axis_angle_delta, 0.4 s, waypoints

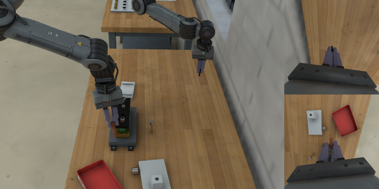R 382 -306 210, 25 -7 -97, -48 -87 -7, 17. L 360 281 142, 0 0 -100, -80 -60 0, 5. Base. Camera 991 -834 963, -53 59 -62, 73 68 2

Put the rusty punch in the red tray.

right position: 6.7 -10.4 -1.5; rotation: -0.42 -0.59 0.69 17.1; gripper: 0.0
left position: 0.0 0.0 0.0; gripper: 0.0
base: 0.0 0.0 0.0
